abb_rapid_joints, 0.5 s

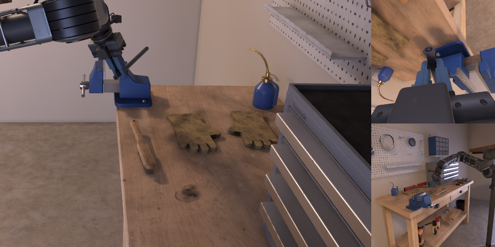R joints 76 109 -92 124 78 -67 -145, 804 -162 1046, 44 -14 -89, -28 92 -28, 14. Torso joints 304. Camera -250 -1123 1571, 75 50 -44, 58 -81 8
MoveAbsJ [75.8,109.0,-92.4,124.5,77.8,-67.2,-145.3], vmax, fine, tool0;
g_MoveTo 13.6;
Set_torso [303.9];

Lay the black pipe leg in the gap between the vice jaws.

MoveAbsJ [70.7,108.2,-92.5,122.3,81.1,-64.7,-163.3], vmax, fine, tool0;
g_MoveTo 0.3;
